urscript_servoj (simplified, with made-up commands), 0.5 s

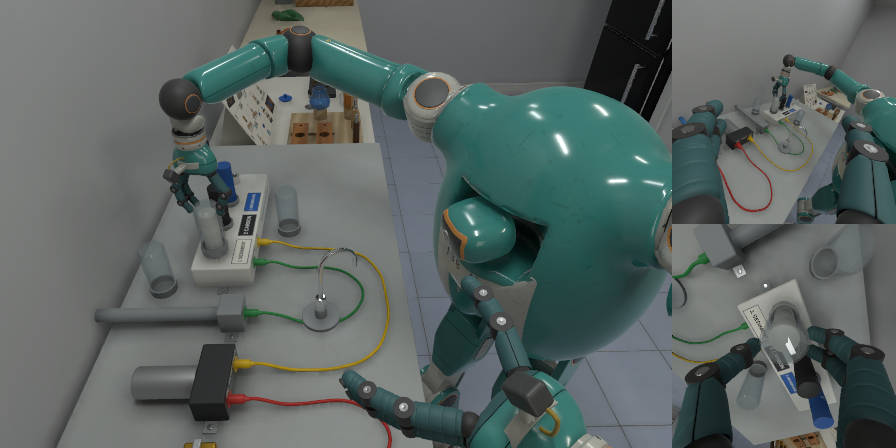R joints 69 94 -57 95 99 -87 73, 436 -468 985, 0 0 -100, 59 -81 0, 49, tips 0 -33 145, 12 33 146, -12 32 146. L joints 47 43 10 104 -58 79 -113, 436 150 1205, 2 -100 -7, -97 -3 25, 126, tips 0 75 145, 12 -74 147, -12 -74 147. Torso joints 472. Base. Camera 647 328 1554, -44 -65 -63, -82 57 -2
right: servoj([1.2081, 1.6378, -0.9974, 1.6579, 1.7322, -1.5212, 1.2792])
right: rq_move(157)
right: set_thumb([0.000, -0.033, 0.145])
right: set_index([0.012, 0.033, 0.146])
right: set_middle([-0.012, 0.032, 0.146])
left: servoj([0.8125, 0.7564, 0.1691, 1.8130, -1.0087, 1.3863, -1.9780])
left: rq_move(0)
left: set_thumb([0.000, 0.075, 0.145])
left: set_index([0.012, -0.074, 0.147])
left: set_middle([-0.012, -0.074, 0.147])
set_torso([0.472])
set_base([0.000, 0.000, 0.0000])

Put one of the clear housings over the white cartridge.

right: servoj([1.2026, 1.6341, -0.9973, 1.6530, 1.7313, -1.5158, 1.5760])
right: rq_move(143)
right: set_thumb([0.000, -0.038, 0.146])
right: set_index([0.012, 0.037, 0.146])
right: set_middle([-0.012, 0.036, 0.146])
left: servoj([0.8086, 0.7537, 0.1667, 1.8098, -1.0101, 1.3875, -1.9815])
set_torso([0.473])
set_base([0.000, 0.000, -0.0001])
